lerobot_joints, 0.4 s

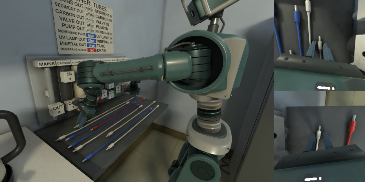R joints 81 33 -112 75 -120 68 -49, 577 -284 19, 28 -35 -90, -94 -31 -17, 27. L joints 80 28 -111 72 -118 70 -47, 581 253 18, 25 36 -90, 95 -28 16, 25. Torso joints 481. Base. Camera -8 631 427, 49 -82 -30, -85 -52 4
{"right_j1.pos": 80.8, "right_j2.pos": 32.9, "right_j3.pos": -111.8, "right_j4.pos": 75.3, "right_j5.pos": -119.6, "right_j6.pos": 67.8, "right_j7.pos": -49.4, "right_grip.pos": 24, "left_j1.pos": 80.4, "left_j2.pos": 27.8, "left_j3.pos": -111.2, "left_j4.pos": 72.0, "left_j5.pos": -117.7, "left_j6.pos": 70.3, "left_j7.pos": -47.3, "left_grip.pos": 23, "t1.pos": 480.9, "forward.pos": 0.0, "left.pos": 0.0, "turn_left.pos": 0.0}

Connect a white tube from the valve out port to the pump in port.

{"right_j1.pos": 80.1, "right_j2.pos": 29.4, "right_j3.pos": -110.9, "right_j4.pos": 70.7, "right_j5.pos": -115.2, "right_j6.pos": 73.9, "right_j7.pos": -46.6, "right_grip.pos": 24, "left_j1.pos": 79.6, "left_j2.pos": 24.8, "left_j3.pos": -110.2, "left_j4.pos": 67.6, "left_j5.pos": -113.6, "left_j6.pos": 75.1, "left_j7.pos": -45.9, "left_grip.pos": 23, "t1.pos": 480.8, "forward.pos": -0.2, "left.pos": -0.1, "turn_left.pos": 0.0}
